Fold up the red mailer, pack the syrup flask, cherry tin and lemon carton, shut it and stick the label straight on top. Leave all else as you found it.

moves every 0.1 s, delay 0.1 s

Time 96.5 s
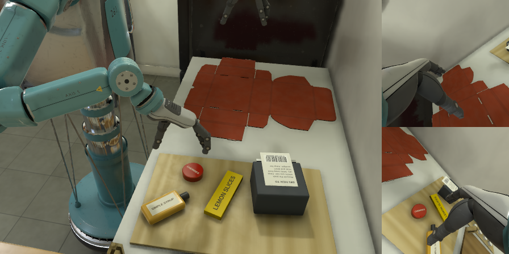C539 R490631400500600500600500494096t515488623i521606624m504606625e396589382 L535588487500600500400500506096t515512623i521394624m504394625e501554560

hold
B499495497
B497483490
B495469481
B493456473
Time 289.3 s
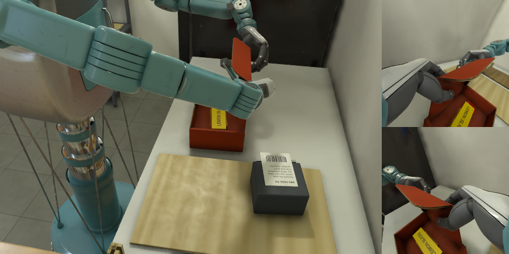C539 R536622446476558578595499530023t514529623i521565625m504568624e467562376 L540621482456558431416501554023t514471623i521434625m504431625e478593562

Rt501509497i500493498m500496499 Lt501491498i500507499m500504499
R500500501t501509497i500493498m500496499 Lt501491498m500504500
R497501501500500497500t501505499i500496500m500498500 L497501500500500497500t501495499
R494502500499500494500m500499500 L494502501499500494500t501495499i499505499m500502500
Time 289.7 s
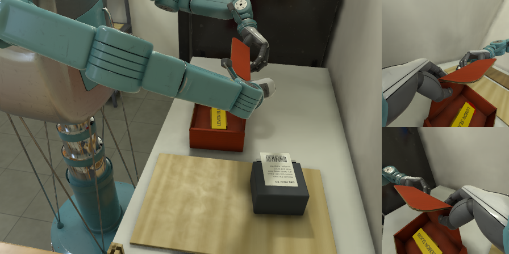C539 R536622447476558578595499530011t514536622i521560623m504563623e467562376 L541622482456558431416501554011t515463622i521438624m504437624e478593561

R489502501498500489500t501504500i499496500 L489502502498500490500i499505499m500502500
R484503502498500485500t500505499i499495499m500498500 L485503503498500485500t500495499i500506499
R481504503498500482500t500507498i499494498m500497500 L481504503498500482500t500492498i500507498m500503500
R480506503497500481500t500509497i500492497 L480505503498500481500t500489497i500509497m500503499
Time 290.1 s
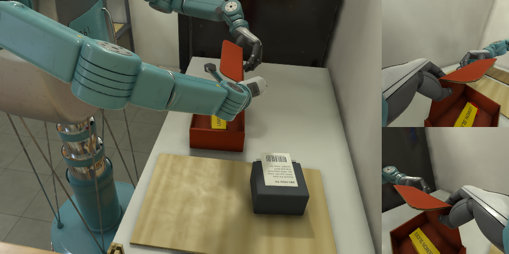C539 R531622447487563576594483530010t515536622i521560624m504561624e463565369 L536622482467563429418518554009t515463623i521439625m504439624e473596566

R479508503497500480500t500512496i500491497m500497499 L480507503497500480500t500487495i499511496m500503498
R479509503497500479500t500514495i500489496m500497499 L480509503497500479500t500486494i499512495m500503498
R480511503498499479500t500515495i499488496m500497499 L480511502497501479500t500483494i499515495m500504499
R481513503498499479500t500517494i499485495m500496499 L481513502498501479500t500483493i500516494
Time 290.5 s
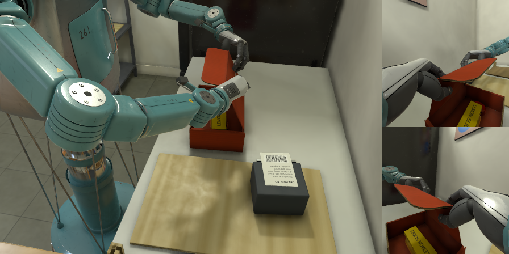C539 R523625448508567573585457531007t515537622i521560624m504558623e451578361 L528625484487567427427543552006t515462622i520439624m504442622e461601572

R482514503497500479500t501518493i499484494m500496499 L482514502498500479500t501481493m501504500
R484515502497500480500t500514494i500487495m500497499 L484515501497500480500t500485494i500513495m501503499
R488512502498500485500t500505499i500496499m500500499 L488512501498501485500t500495498i499504498m500501499
R491509501499500490500t500501500i501500500m500501500 L491509501499501490500t499500500i499500500m499500499
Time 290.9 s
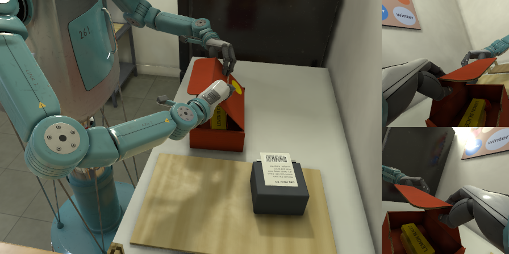C539 R517630449527565571569436533006t515537623i521559624m504556623e437597361 L522630485507565424442565550005t516462623i522440625m505443623e447610570

R493508500499500492500t500500499i500501500 L493508502499501492500t499500500i499499500m499499500
R493510499499500493500t500502499i500499499 L493509503499500493500
R493509497499500494500t500501499i499499499 L494509504500500495500t500500499m500499500
R494508495499500495500t500499500i500501500m500503500 L496508506500500496500t500501499i500500499m500498499
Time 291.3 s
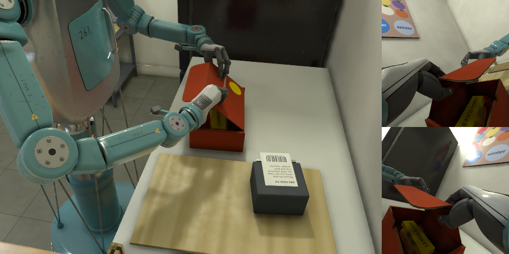C539 R514633449534563570562429534009t515536623i521562625m504558623e430605364 L519633485513562423450571549010t515464623i521437625m503442623e440615567

R495507493499500497500t499490501i500508500m500511501 L497506508500500496500t500510500i500493500m500491500
R496506493499500498500t499481501i500515500m500515501 L497505508500500497500t499518501i500486500m501483501
R496505492500499498500t499479501i500515500m500519501 L498504509500500498500t500520500i500485499m501481501
R496504491500499498500t500483500i500512499m500510501 L499504510499500498500t500517500i500488499m501490501e497499502
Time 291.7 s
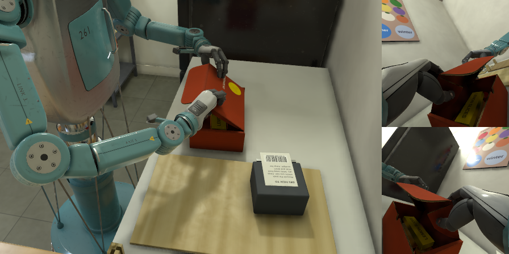C539 R512636446538562569557426535035t515523624i521575625m504570624e425607364 L518636489517562423454574549035t515477624i521425625m504428624e436617566

R497502491t500495500m500503500 L500503510t500506500m500498501e499498503
R498501491t501503500m500498500 L501501509t500495501m500499501e500498502
Rt501512500i500497501m500499500 Lt501485499i500508500m500501500
Rt501520497i500489500m500496499 L500500502t501476497i500515500m500505499
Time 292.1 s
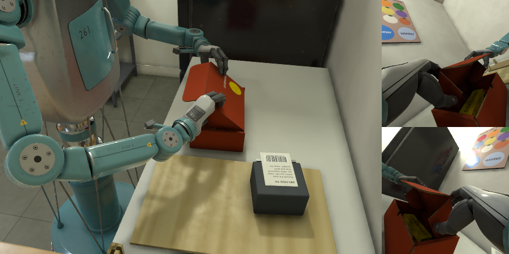C539 R511637443538561569556425535052t515514624i521584624m504578625e423607363 L518636492518561422456575548053t515486624i521416624m504421625e435616566

R500500500t502527494i500481499m500492498 Lt502471493i500521498m500509498
R500500500t502521495i500483498 Lt501482495i500517498m500506499
Rt501510499i500489499m500495500 Lt501494499i500510499m500505500
Rt500499502i500495500m500497501 Lt500504502i500505499
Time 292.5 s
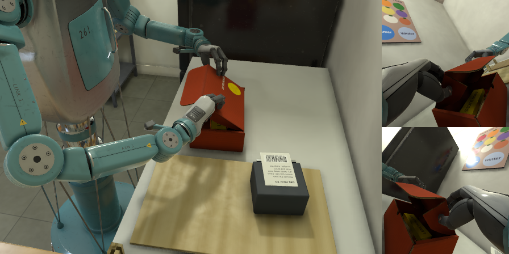C539 R511637442538561569556425535020t516537621i521572625m504571623e423607363 L518636493518561422455575548018t516461620i521429624m504428624e435616567

Rt499496502 Lt499506503i500503500
Rm500498500 Lt499507502i500501500
Rt499497501i500498499m500498500 Lt499505502i500499501m500499501
Rt499497501i500499500m500499501
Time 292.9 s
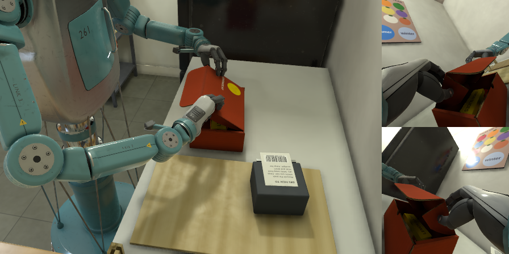C539 R511637442538561570556425535020t515534623i521569625m504568624e423607363 L518636493518561423455575548022t515468623i521430625m504431624e435616567

Ri501500500m500500501 Lt500500501
Rt500498501 Lt501499500i500501500m500501500
hold
Ri499500500 Lt501500500
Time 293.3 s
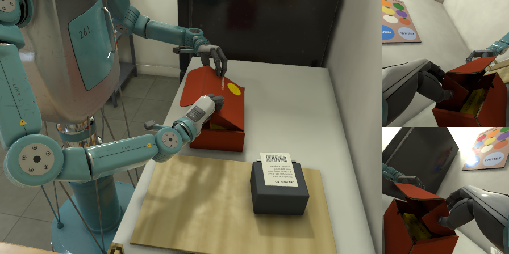C539 R511637442538561569556425535024t514530624i522570625m504568625e423607363 L518636493518561423455575548025t515470624i521429625m504430625e435616567

hold
R499499497 Li499500500
R498497488500501500500i501500500
R495493483502504502500t500499500i501500500m500501500 Li500500499m500499500
